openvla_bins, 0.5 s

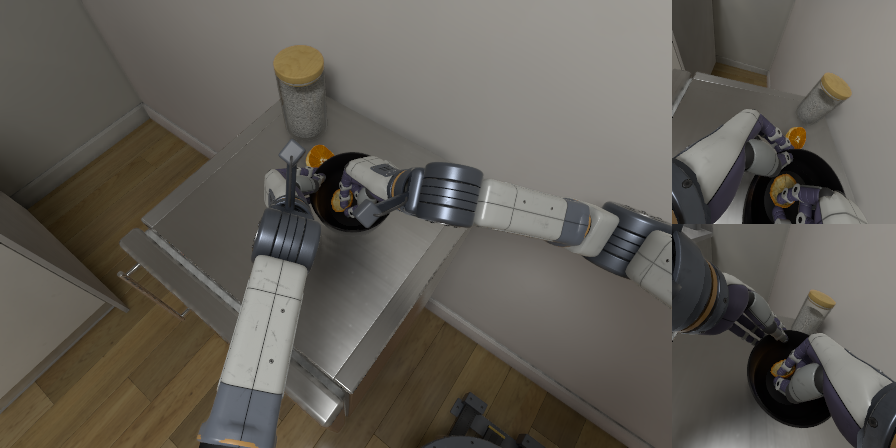R 20 -30 649, -31 46 84, -43 -85 31, 0, tips 16 38 123, 16 54 125, 7 45 64, -10 43 57, -22 41 52. L -35 -81 648, 56 -29 77, 82 31 -48, 0, tips 13 -40 124, 21 -50 126, 4 -54 124, -13 -52 122, -28 -50 109. Camera 671, -3 -49 -87

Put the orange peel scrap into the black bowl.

128 128 128 128 128 128 34 128 118 130 127 140 129 128 126 131 128 126 132 129 126 130 128 128 128 128 128 128 1 128 128 128 128 129 127 128 128 128 128 128 128 128 128 128
